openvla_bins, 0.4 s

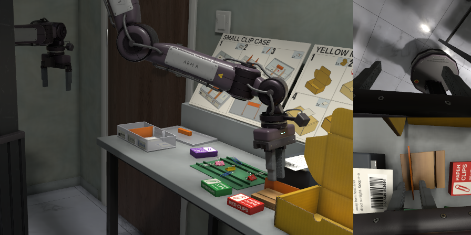R 247 142 1188, 6 99 13, -74 13 -66, 24. L -464 -123 1846, -4 97 24, 86 15 -48, 110. Base. Camera 1274, 4 -97 -24

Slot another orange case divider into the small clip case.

127 138 131 128 128 128 56 128 128 128 128 128 128 255 128 128 128
